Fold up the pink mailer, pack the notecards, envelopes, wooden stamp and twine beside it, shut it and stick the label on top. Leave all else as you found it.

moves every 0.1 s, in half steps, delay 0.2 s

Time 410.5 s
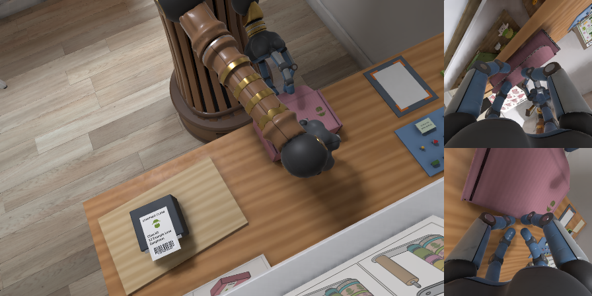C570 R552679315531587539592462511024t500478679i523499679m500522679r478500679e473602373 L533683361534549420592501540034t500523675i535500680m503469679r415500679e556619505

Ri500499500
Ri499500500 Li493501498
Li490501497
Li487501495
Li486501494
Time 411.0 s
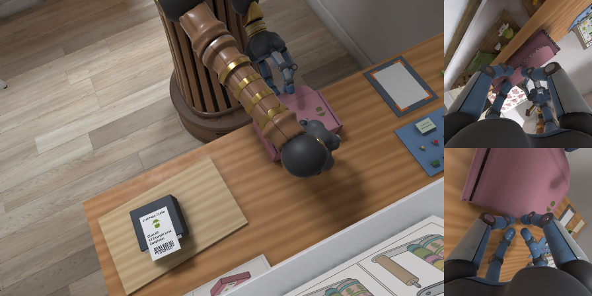C570 R552679315531587539592462511024t500478679i522499679m500522679r478500679e473602373 L533684361534549420592501540034t500523675i525500680m503469679r415500679e556619505

Li486500493
Li487500493
L503498497493500494500
Ri501500500 L504490493484500490500
L504482491480500489500i508498503
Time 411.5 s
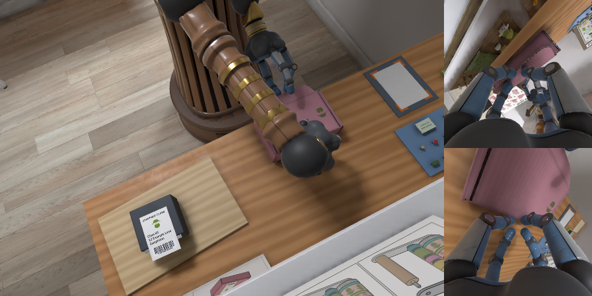C570 R552679314531587539592462512023t500479679i521500679m500522679r478500679e473602373 L534684361535548420592501540033t500523675i518501677m501470678r415500679e556619505

Rt500499501 L505476489485500492500i512497504
R496500509 L505474487491500496500i514496505
Rt500498501 L506470485i509496504
L506472485495498497500i497496501
R498500508i501499501 L506472483493498496500i489497499
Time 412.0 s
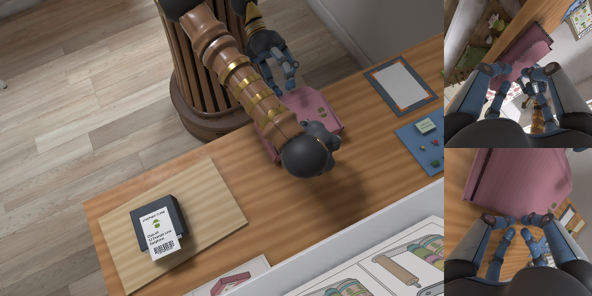C570 R552679314531587538592462512023t500479679i522501678m500522679r478500679e473602373 L534679360537537415592500540034t500523675i533500682m506469679r415500679e557619506

Ri501499501 L506472483493500496500i489497498
L506474483493500496500i493497499
Rt500499500 L506478483i496497500e503502486
R496500507 L507480479494500499500i496497500
L509484478500500500500i496497500
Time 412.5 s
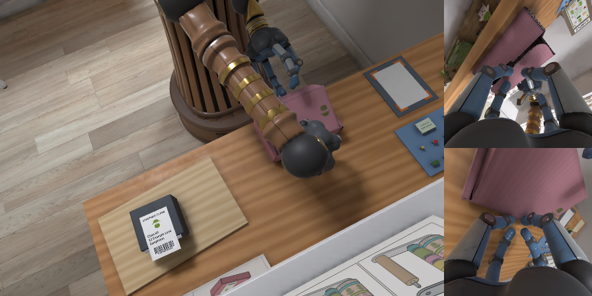C570 R552679314531587539592462512024t500478679i521500678m500522679r478500679e473602373 L536672356538533414592500540034t500523676i525498681m506469679r415500679e556619505

L512490476513500505500i496497500
Ri503498502 L509494478522500511500i496498500
L506498483526500512500i496498499
R499502506i504498502 L505502487528500513500i495498499m502501499
L506508485530498513500m503500500
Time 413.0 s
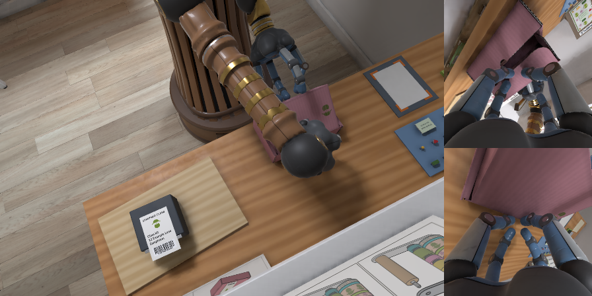C570 R552679314531587539592462512024t500478679i520501678m500522679r478500679e473602373 L538670351536544418592500540034t500523675i520495682m506469679r415500679e556620503

Ri505498502 L505512487530498513500i496498499m502501500
L506512491530500513500
Rt500499501 L501506494522502509500
L499502496511500505500i499500500
Ri505498503
